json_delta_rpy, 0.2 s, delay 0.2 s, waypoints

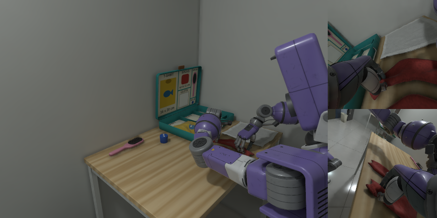R 502 -134 15, 0 3 -100, 8 100 3, 18, tips 16 34 122, 21 65 124, 4 68 124, -13 66 122. L 668 -83 15, 2 -3 -100, -69 72 -4, 13, tips 16 -37 122, 21 -62 124, 4 -66 124, -12 -64 122. Base. Camera -159 661 581, 85 -42 -33, -45 -89 -2

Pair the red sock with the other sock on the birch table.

{"right": {"position": {"x": -0.2, "y": 0.1, "z": -0.1}, "rotation": {"roll": 0.2, "pitch": 0.0, "yaw": 0.0}, "grip": 0.06, "thumb": {"thumb_x": 0.5, "thumb_y": 6.2, "thumb_z": -1.5}, "index": {"index_x": 0.0, "index_y": -4.4, "index_z": -0.8}, "middle": {"middle_x": 0.0, "middle_y": -3.9, "middle_z": -0.3}, "ring": {"ring_x": 0.0, "ring_y": -3.4, "ring_z": 0.0}}, "left": {"position": {"x": -1.0, "y": 1.0, "z": 0.0}, "rotation": {"roll": -0.1, "pitch": -0.1, "yaw": 0.0}, "grip": 0.03, "thumb": {"thumb_x": 0.1, "thumb_y": -5.8, "thumb_z": -1.1}, "index": {"index_x": 0.0, "index_y": 3.3, "index_z": -0.4}, "middle": {"middle_x": 0.0, "middle_y": 3.3, "middle_z": -0.6}, "ring": {"ring_x": 0.0, "ring_y": 2.6, "ring_z": 0.0}}, "base": {"forward": 0.4, "left": 0.1, "turn_left": 0.0}}
